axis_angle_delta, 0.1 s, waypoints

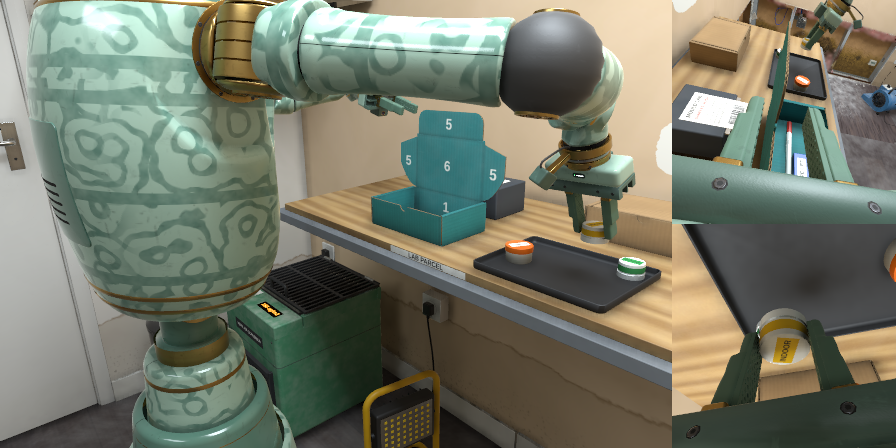R 523 -422 120, 33 -2 -94, 1 100 -2, 39. L 628 107 268, -3 -96 -27, -100 2 2, 34. Base. Camera -241 -794 396, 55 77 -31, 80 -59 -5

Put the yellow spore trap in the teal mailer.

right position: 1.0 3.0 1.0; rotation: -0.94 -0.28 0.18 0.1; gripper: 3.5
left position: 0.0 0.0 0.0; rotation: 0.79 0.54 -0.30 0.3
base: 0.0 -0.1 0.0
